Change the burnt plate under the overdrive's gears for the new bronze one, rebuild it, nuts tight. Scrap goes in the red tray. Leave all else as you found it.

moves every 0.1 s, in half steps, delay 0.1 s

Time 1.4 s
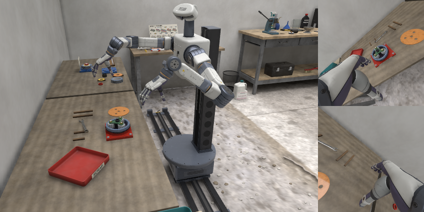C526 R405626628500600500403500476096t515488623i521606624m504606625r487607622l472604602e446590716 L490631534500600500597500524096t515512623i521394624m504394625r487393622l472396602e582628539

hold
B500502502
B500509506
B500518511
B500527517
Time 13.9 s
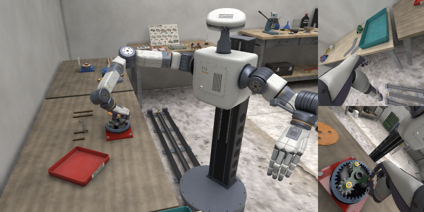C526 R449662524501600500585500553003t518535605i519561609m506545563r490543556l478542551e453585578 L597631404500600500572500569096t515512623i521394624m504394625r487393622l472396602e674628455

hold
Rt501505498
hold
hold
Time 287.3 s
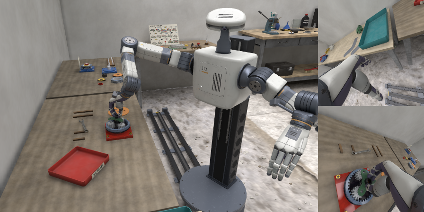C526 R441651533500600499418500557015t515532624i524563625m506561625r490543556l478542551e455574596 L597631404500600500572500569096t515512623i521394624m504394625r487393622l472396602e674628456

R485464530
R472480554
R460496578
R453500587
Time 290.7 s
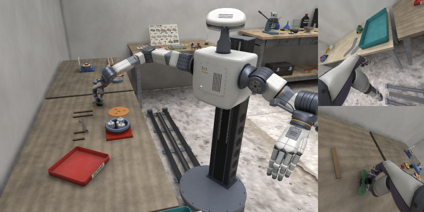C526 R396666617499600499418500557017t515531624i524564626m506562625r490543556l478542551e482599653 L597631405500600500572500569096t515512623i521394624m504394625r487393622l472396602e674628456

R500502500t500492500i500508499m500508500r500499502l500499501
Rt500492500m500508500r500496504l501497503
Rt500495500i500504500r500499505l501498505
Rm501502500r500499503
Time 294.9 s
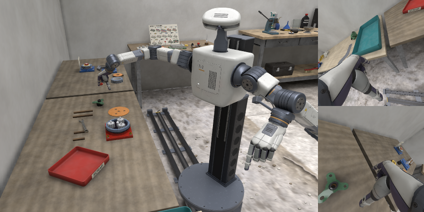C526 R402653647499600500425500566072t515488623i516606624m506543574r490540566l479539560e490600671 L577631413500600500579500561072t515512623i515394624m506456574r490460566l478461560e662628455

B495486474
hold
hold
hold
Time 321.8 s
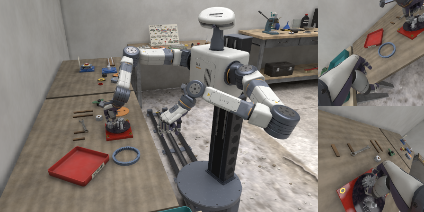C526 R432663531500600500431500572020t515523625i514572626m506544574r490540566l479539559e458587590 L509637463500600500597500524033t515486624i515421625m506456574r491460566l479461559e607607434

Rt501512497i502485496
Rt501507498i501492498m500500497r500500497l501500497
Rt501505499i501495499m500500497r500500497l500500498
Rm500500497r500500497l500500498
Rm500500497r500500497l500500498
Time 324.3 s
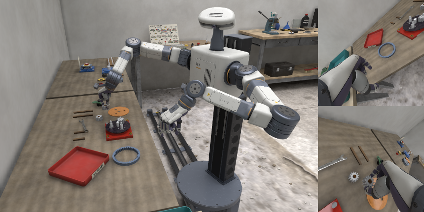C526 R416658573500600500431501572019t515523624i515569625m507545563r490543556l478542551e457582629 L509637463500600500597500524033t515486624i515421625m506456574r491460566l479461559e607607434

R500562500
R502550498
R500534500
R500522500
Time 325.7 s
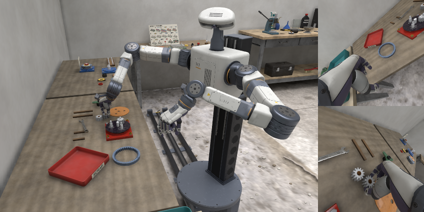C526 R415672574500600500431500572024t515520624i515572625m507545563r490543556l478542551e456589627 L509637463500600500597500524033t515486624i515421625m506456574r491460566l479461559e607607434

Rt500495500i501505500m500500506r500499504l501499503
Rt500499500m500500506r500497504l501498506
Rm500500505r500498504
hold
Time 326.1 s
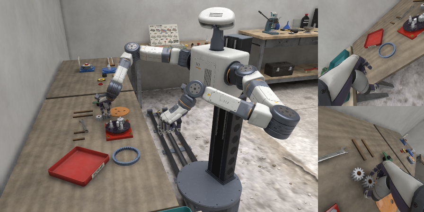C526 R415672574500600500431500572033t515514624i515579625m507544571r490540562l478539556e456589627 L509637463500600500597500524033t515486624i515421625m506456574r491460566l479461559e607607434

R500494500m500500502r500500502l500500502
R500482500r500500502
R500458500
R500430500r500501501l501500501
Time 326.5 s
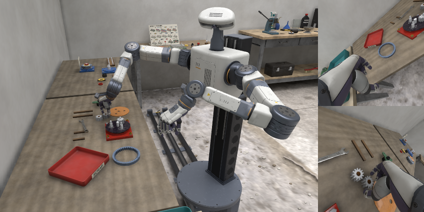C526 R415669574500600500431500572032t515514624i515579625m507544574r490539565l478539559e456588627 L509637463500600500597500524033t515486624i515421625m506456574r491460566l479461559e607607434

R510418488500506500500r500501501
R530424467500516500500
R551450440500526500500m500500501e494474440
R568474420500536500500
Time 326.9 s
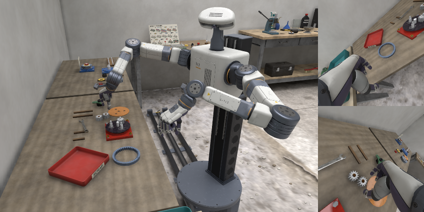C526 R419655570500600500436500577032t515514624i515579625m507544574r490540566l479539560e457583628 L509637463500600500597500524033t515486624i515421625m506456574r491460566l479461559e607607434

R578494410502542500500
R583502407502546498500e502486383
R578504412500544500500e512470382
R571506419500540500500e516480393
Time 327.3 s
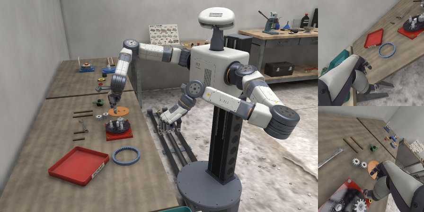C526 R434653552500600500461500592032t515514624i515579625m507544575r490540566l479539560e456580608 L509637463500600500597500524033t515486624i515421625m506456574r491460566l479461559e606607434

R553518442500528500500e511508425
R530540467500516498500e505522456
R510548488498508498500e500528478
R503544496
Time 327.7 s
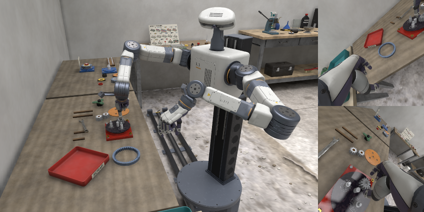C526 R444658542500600501477499597032t515514624i515579625m507544575r490540566l479539560e458580592 L509637463500600500597500524033t515486624i515421625m506456574r491460566l479461559e606607434

R500528500
R500514500
hold
hold
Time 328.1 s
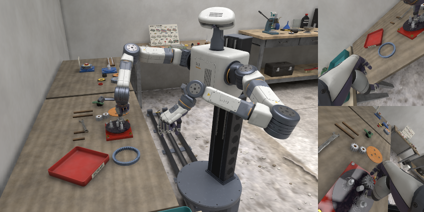C526 R444663541500600500478500598032t515514624i515579625m507544575r490540566l479539560e458583591 L509637463500600500597500524033t515486624i515421625m506456574r491460566l479461559e607607434

hold
Rt500512500i499488500
R500500500
Rt500511500i500488500
Rt500499500i501498500
Rt500504498i501493498m500500498r500500498l500500498
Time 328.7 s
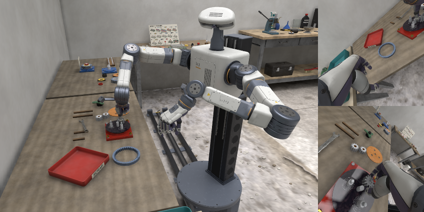C526 R444663542500600500478500598020t515523625i514571626m507544575r490540566l479539560e458583591 L509637463500600500597500524033t515486624i515421625m506456574r491460566l479461559e607607434

Rt500505498i501493498m500500497r500500497l500500497
Rm500500497l501500497
Rt500507499i501492498m500500497r500500497l501500497
Rm500500497r500500497
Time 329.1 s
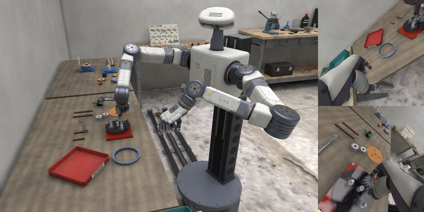C526 R444663542500600500478500598019t515523624i515570625m507544572r490540563l479539557e458583591 L509637463500600500597500524033t515486624i515421625m506456574r491460566l479461559e607607434

Rm500500497l500500498
Ri501492499m500500497r500500497l500500498
hold
R500492500m500500497r500501497l500501498
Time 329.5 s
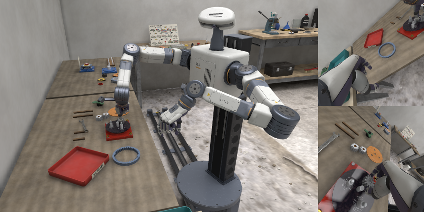C526 R444663542500600500478500598019t515523624i515570625m507544568r490540560l479539554e458583591 L509637463500600500597500524033t515486624i515421625m506456574r491460566l479461559e607607434

R500482500
R500468500
R500458500t501507499m500501498r499501499l500501499
R495450505500504502500t501508499i501491498
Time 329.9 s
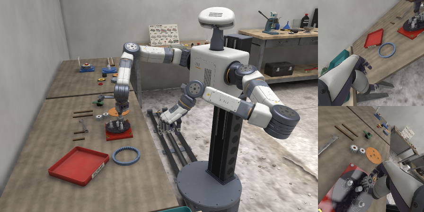C526 R444659542500600500478500598019t515523624i515570625m507544565r490541558l479540553e458582591 L509637463500600500597500524033t515486624i515421625m506456574r491460566l479461559e607607434

R483446515500510500500t501509499i501489498r500501499l500501499
R459458536500522500500t501512498i501488497m500500499r500501499e502466523
R431480561500538500500t501514497i501486497e499478532
R411498580500550500500t501516496i502485496r500501499e493500539
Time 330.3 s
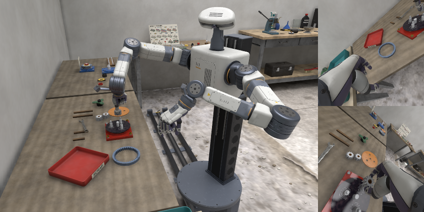C526 R438650546500600500488500599019t515523624i515569625m507545563r490542557l478541551e458576595 L509637463500600500597500524033t515486624i515421625m506456574r491460566l479461559e607607434

R404506589500556500500t502517496i503484496e489520541
R403506591500556500500
R401504591502556500500t501516496
R409512584500552500500
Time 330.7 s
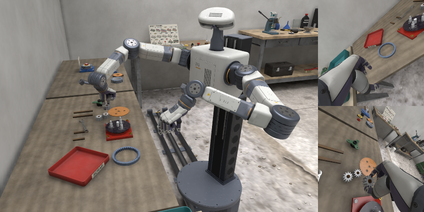C526 R419651564500600500526500597018t516524624i516569625m507545563r490543556l478541551e457578602 L509637463500600500597500524033t515486624i515421625m506456574r491460566l479461559e607607434

R416528575500548502500
R440550555500536502500
R469570527
R493574507
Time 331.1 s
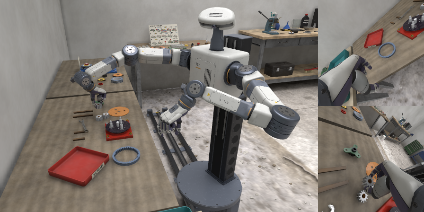C526 R405658577500600499553500585018t515524624i516569625m507545563r490543556l478541551e455588602 L509637463500600500597500524033t515486624i515421625m506456574r491460566l479461559e607607434

R500566500502500502500
R500548498
R500532498
R500516500
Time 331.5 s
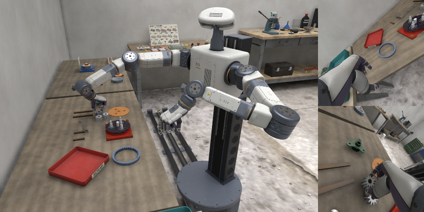C526 R404670577500600500553500585018t515524624i516569625m507545563r490543556l478541551e455596599 L509637463500600500597500524033t515486624i515421625m506456574r491460566l479461559e607607434

R500506500
hold
hold
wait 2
Rt502512497i501487497 Lt500498500i500501500
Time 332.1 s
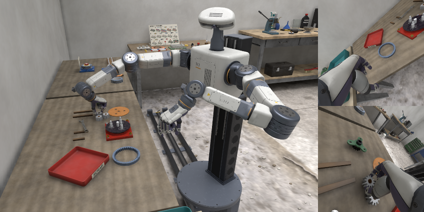C526 R404672577499600500553500585018t515524624i516569625m507545563r490543556l478541551e455598598 L509637463500600500597500524033t515486624i515421625m506456574r491460566l479461559e606607434

Rt500504499i500496499 Lt500494500i500505500m500500499r499500499l500500499
Rt500499500i500501500 Lt500499500i500501500m499500500r499500500l500500501
Rt500497500i501503500 Lt500494500i500505500m500500499r500500499l500500499
Rt500495500i501505500 Lt500501500i500499500m500500501r500499500l500500501
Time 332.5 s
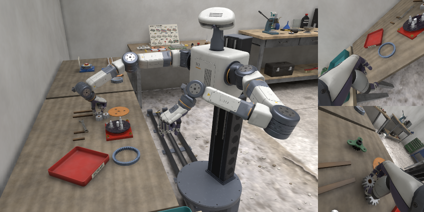C526 R404672577499600500553500585021t515522624i516571626m507545563r490543556l478541551e455598598 L509637463500600500597500524028t515483624i515423625m506456574r490460566l479461560e607607434

Rt500493500i500507500m500499505r500500503l500499502
Rt500495500m500498507r500499504l501498505 Lr500500501
Rt500498500i499502500m500498507r500498507l500499504
Rm499500506r500499504
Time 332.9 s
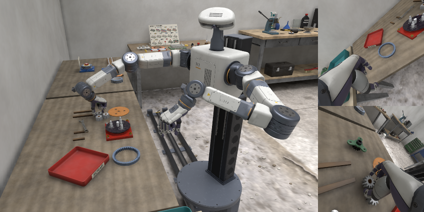C526 R404672577499600500553500585030t515516624i516578626m507543569r490542559l479540555e455598598 L509637463500600500597500524029t515483624i515423625m506456575r490460566l479461560e607607434

Rr500501503l500500502 Lm500500499
R500498500m500501503r500500502 L498500502
R500486500 L490502509502500500500
R500468500l500500502 L479504517504500501500
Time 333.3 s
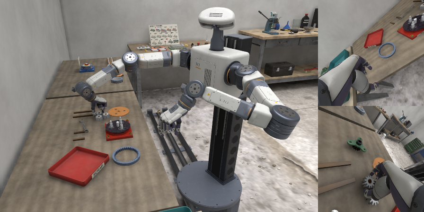C526 R405671577499600500553500585029t515516624i515577626m506544574r490541564l478540557e455598598 L509637463500600500597500524029t515484624i515423625m506456574r490460566l479461560e606607434

R500438500r500500502 L462510530506500501500
R502414498500496500500r500500502 L446512542508500501500
R512414490502474502500r500499501 L432516555510500504500
R524430480503450507500l501499501 L420518565511500504500
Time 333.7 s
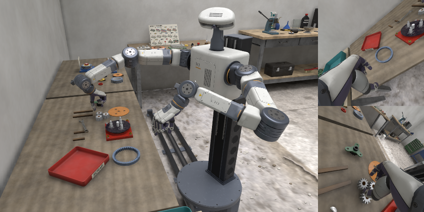C526 R405659577499600500551500586029t515516624i515577626m506544574r490541566l478540559e455591601 L501639470499600505597500523029t515484624i515423625m506456574r490460566l479461560e598610434

R538460470504424511500 L413520570513500504500
R545484465504408513500 L411520570513498504500e404524528
R551498464502400513500 L413522570513498504500e411522532
R551500462498398514500 L413520570513500504500e412520538
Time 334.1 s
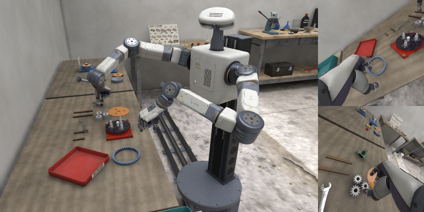C526 R412651571491600500500500600029t515516624i515577626m506544574r490540566l479539560e456578610 L483643484497599513597500524029t515484624i515423625m506456574r490460566l479461560e579615438

R553502464496398513500e509482568 L411520570513500504500e416522542
R551502462492398513500e509500577 L411520572513500504500e417520549
R549502464490400510500e509518589 L411520570513500504500
R547502463488400508500e512528593 L413520570513500504500
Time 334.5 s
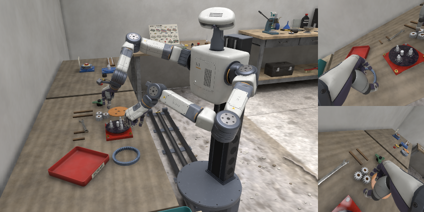C526 R421651563486598488436500577029t515516624i515577626m506544574r490540566l479539560e458574623 L466647498495597523597500524029t515484624i515423625m506456574r490460566l479461560e562619447

R547502465486400508500 L418520567513500504500
R547502465485398506500 L422522564511500504500
R545508465485400504500e530538596 L439530546510498504500
R540520468486406502500e528544576 L460540532
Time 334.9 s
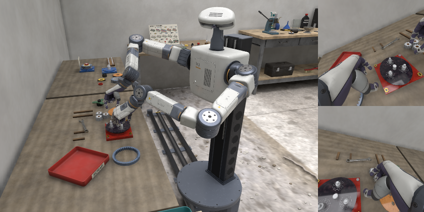C526 R431651555495596472402500518029t515516624i515577626m506544574r490540566l479539560e461579641 L450651512493595531597499523029t515484624i515423625m506456574r490460566l479461560e548623458

R526538476490432500500e517540545 L479552515504500503500
R515552486492462499500 L491554505
R505566495496486497500 L498560500
R500566498498496498500 L500556498
